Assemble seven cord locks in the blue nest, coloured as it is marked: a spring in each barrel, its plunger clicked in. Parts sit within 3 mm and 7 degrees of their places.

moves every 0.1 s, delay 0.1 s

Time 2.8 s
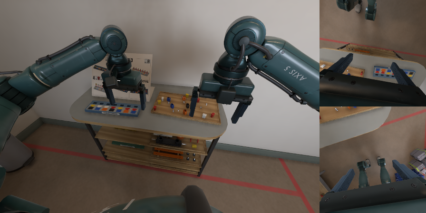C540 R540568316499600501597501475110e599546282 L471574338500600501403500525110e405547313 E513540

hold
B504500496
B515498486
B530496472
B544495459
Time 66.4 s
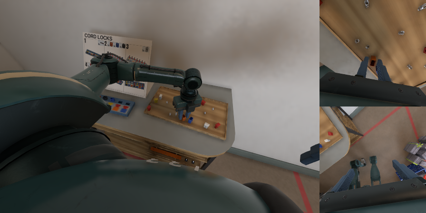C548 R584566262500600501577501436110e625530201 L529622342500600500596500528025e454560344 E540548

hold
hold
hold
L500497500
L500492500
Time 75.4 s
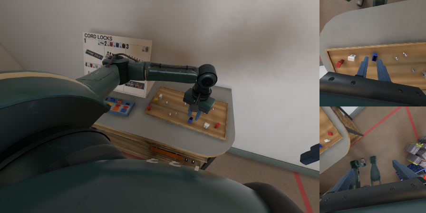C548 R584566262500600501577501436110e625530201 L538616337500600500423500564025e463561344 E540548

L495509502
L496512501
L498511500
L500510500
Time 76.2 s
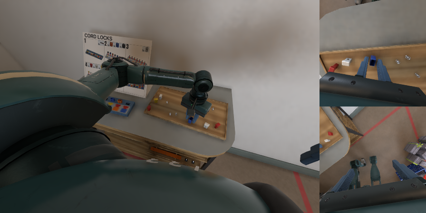C548 R584566262500600501577501436110e625530201 L537622338500600500424500565025e462563343 E540548

L500500500500500500475
hold
hold
hold
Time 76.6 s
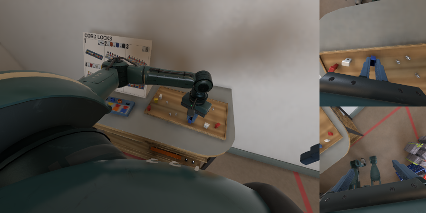C548 R584566262500600501577501436110e625530201 L537622338500600500424500565015e462563343 E540548

L500499500
L500495500
L500489500
L500482500
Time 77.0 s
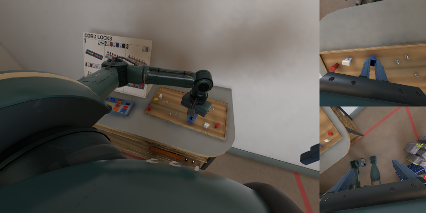C548 R584566262500600501577501436110e625530201 L537621338500600500424500565014e462563343 E540548

L500478500
L500480500
L500486500
L500493500
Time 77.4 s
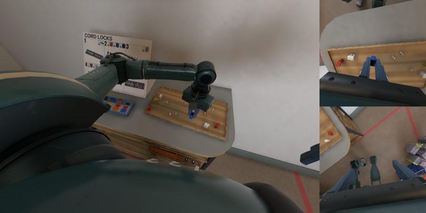C548 R584566262500600501577501436110e625530201 L537613338500600500424500565014e462560344 E540548

hold
L500500500
hold
L500500500500501500500
L496496502500502500500
L490493504500504500500
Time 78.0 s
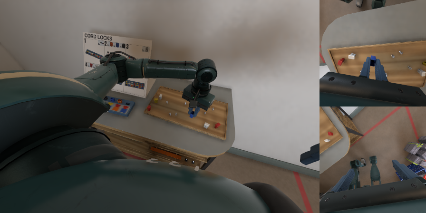C548 R584566262500600501577501436110e625530201 L537611338500600500424500565014e462559345 E540548

L480493506500508500500
L472496509500511500500
L462499513500515500500
L454500516499519500500e454488496
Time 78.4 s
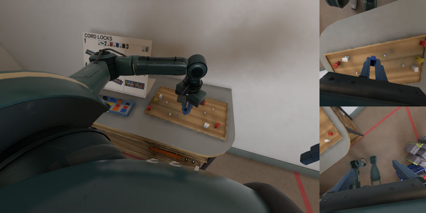C548 R584566262500600501577501436110e624530201 L527609341500600500433500575014e454557345 E540548

L447500518499522500500
L444499519500523500500
L442500519500524500500
L441500520500524500500
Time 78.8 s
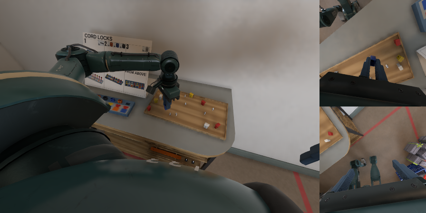C548 R584566262500600501577501436110e625530201 L508609348500600500456500590014e433553342 E540548

L441501520500524500500
L442500520500524500500
L444500519500524500500
L447500519500522500500
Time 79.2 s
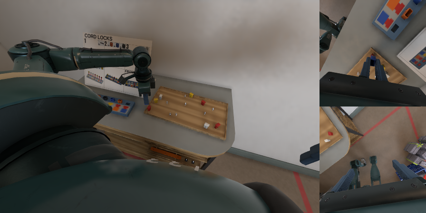C548 R584566262500600501577501436110e625530201 L480609357500600500494500600014e413546332 E540548

L454501516500519500500
L461501514500517500500
L470505510500513500500
L478510507500509500500
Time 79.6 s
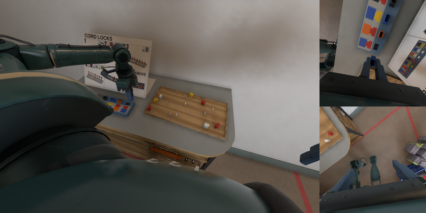C548 R584566262500600501577501436110e625530201 L462609363500600500521500598014e402540322 E540548

L487513505501505500500
L492513503501503500500
L497510501
L499507500
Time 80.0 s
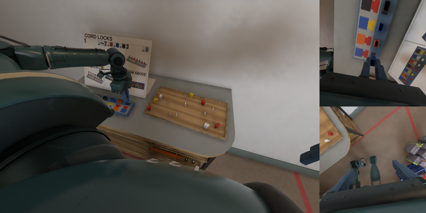C548 R584566262500600501577501436110e625530201 L457615365500600500528500596014e400538320 E540548

L500505500
hold
hold
hold
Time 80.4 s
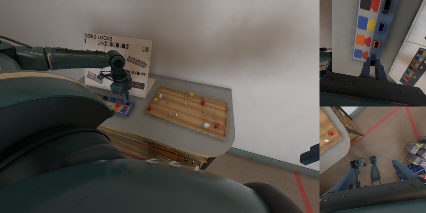C548 R584566262500600501577501436110e625530201 L457616365500600500528500596014e400539320 E540548

hold
L501503500
L501506500
L500507500
L500506501
L500506501
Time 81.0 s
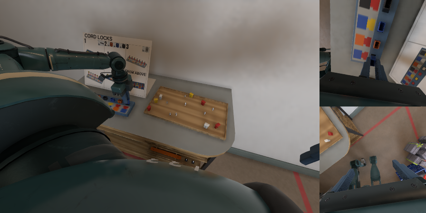C548 R584566262500600501577501436110e624530201 L457618365500600500528500596014e401539321 E540548

L500507500
L500508499
L500508499
L500507500
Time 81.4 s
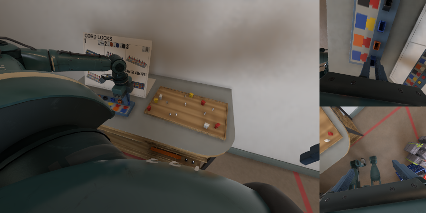C548 R584566262500600501577501436110e625530201 L457621365500600500528500596014e401540321 E540548

L500505500
hold
hold
L500503500499500500514
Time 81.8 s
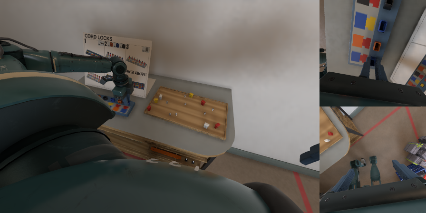C548 R584566262500600501577501436110e624530202 L457622365500600500528500596014e402540322 E540548

L500503500500500500509
hold
hold
L500499500
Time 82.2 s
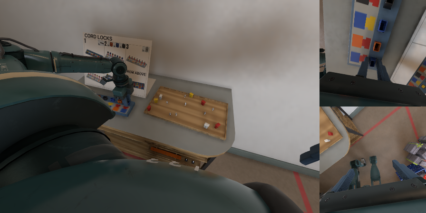C548 R584566262500600501577501436110e625530201 L457623365500600500528500596023e402540322 E540548

L500494500
L501487500
L505480501
L510476501
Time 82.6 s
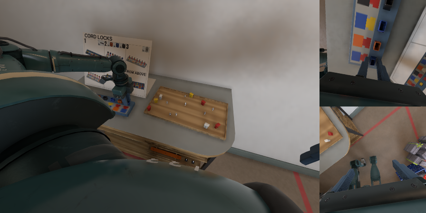C548 R584566262500600501577501436110e625530201 L457621365500600501528500596023e401540321 E540548

L519476501
L528479501499501500496
L537487501
L545493502
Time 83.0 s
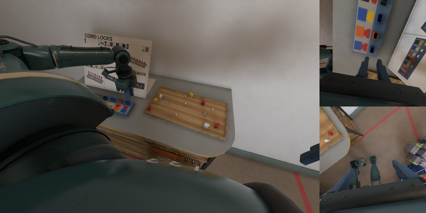C548 R584566262500600501577501436110e625530201 L464611366500600500528500596021e403541324 E540548

L551498503e534514527
L555499503
L554500503
L551501502
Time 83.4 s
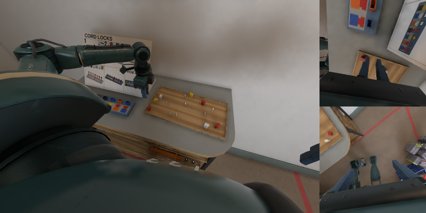C548 R584566262500600501577501436110e625530201 L485609367500600500528500596019e417547334 E540548

L545500502501500500500
L538500502
L529504501
L521508501
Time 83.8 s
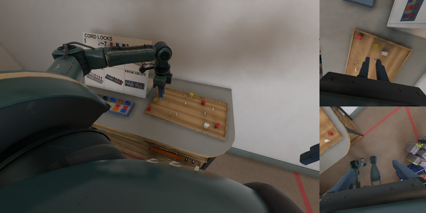C548 R584566262500600501577501436110e624530201 L504609367500600500528500596019e433552342 E540548

L513512500
L508513500
L503511500
L501507501
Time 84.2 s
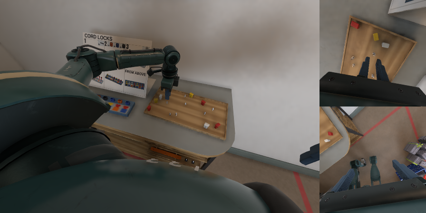C548 R584566262500600501577501436110e624530201 L511614367500600500528500596019e439554343 E540548

L500504500
L500502500
hold
hold
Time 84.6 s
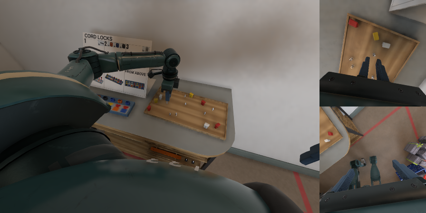C548 R584566262500600501577501436110e625530201 L511616368500600500528500596019e440555343 E540548

hold
L498505502
L496510503
L496515503
L498516501
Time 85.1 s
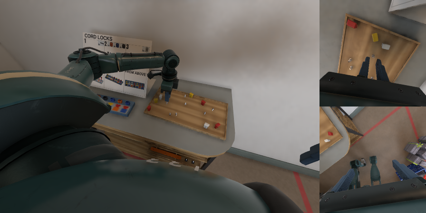C548 R584566262500600501577501436110e624530201 L510618368500600500528500596019e439556343 E540548

L500515500
L500511500e501501500
L500506500e501498501
L500502500
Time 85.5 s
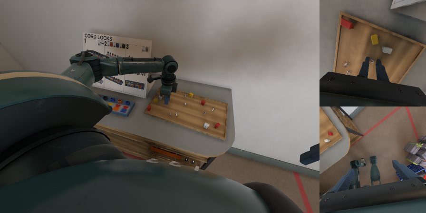C548 R584566262500600501577501436110e625530201 L510624369500600500528500596019e440558343 E540548

hold
hold
L500500500500500500481
hold
hold
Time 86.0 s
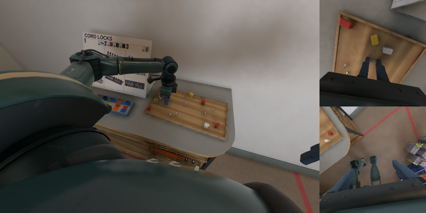C548 R584566262500600501577501436110e625530201 L510624369500600500528500596016e440557343 E540548

hold
hold
hold
L500497500
L500492500
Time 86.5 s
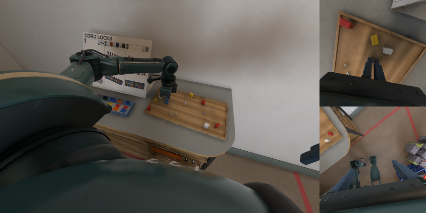C548 R584566262500600501577501436110e625530201 L510624369500600500528500596008e440557343 E540548

L500485500
L500480500
L500479500
L500483500
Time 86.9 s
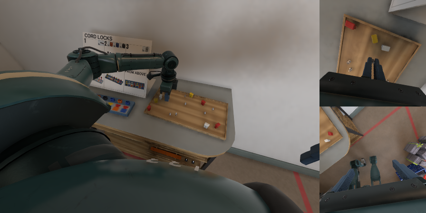C548 R584566262500600501577501436110e625530201 L510618369500600500528500596008e439555343 E540548

L500489500
hold
hold
hold
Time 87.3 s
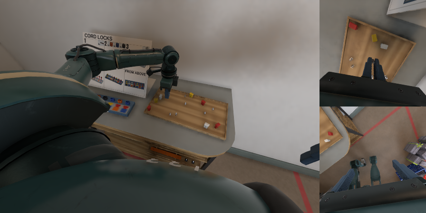C548 R584566262500600501577501436110e625530201 L509614369500600500528500596008e439554343 E540548

L495497501
L489492502
L478489503
L468489504
L457491505
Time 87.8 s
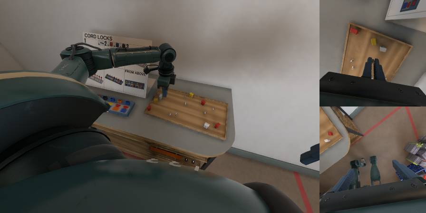C548 R584566262500600501577501436110e624530201 L505611369500600500528500596008e435552342 E540548

L449494506
L441498508
L437499509
L435500509
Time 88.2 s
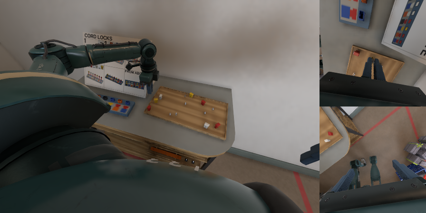C548 R584566262500600501577501436110e624530201 L484608372500600501528499596008e418547335 E540548

L435500509
L433500509
L433500509
L433500509
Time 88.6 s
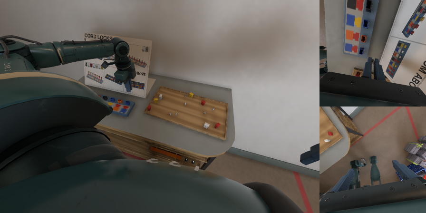C548 R584566262500600501577501436110e625530201 L457608376500600500528500596008e403541324 E540548

L433500510500499500500
L433500510
L434500509e489494485
L436500508
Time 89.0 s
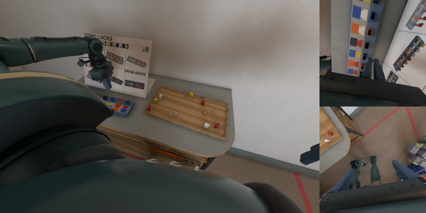C548 R584566262500600501577501436110e625530201 L429608379500600500528500596008e396534314 E540548

L442500508
L447500507
L456500507
L466504505501500501500
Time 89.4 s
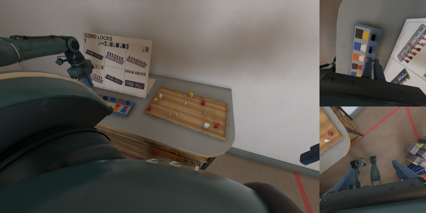C548 R584566262500600501577501436110e625530201 L404608383501600499528500596008e394533311 E540548

L476508504
L485511502
L491513501
L497511501
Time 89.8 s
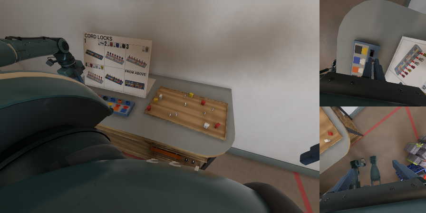C548 R584566262500600501577501436110e625530201 L393611384500600500528500596008e394534312 E540548

L499508500
hold
L500502500
hold
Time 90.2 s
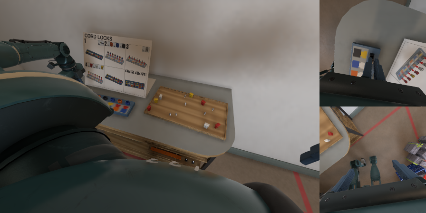C548 R584566262500600501577501436110e625530201 L392615384500600500528500596008e395535313 E540548

hold
hold
L500500498
L500501496
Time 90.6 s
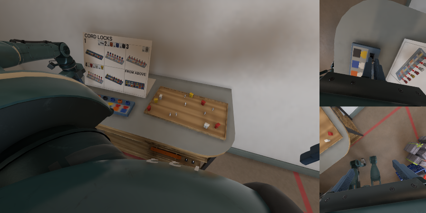C548 R584566262500600501577501436110e625530201 L392615384500600500528500596008e395535313 E540548

L500503497
L500504499
L500505500
L500505500
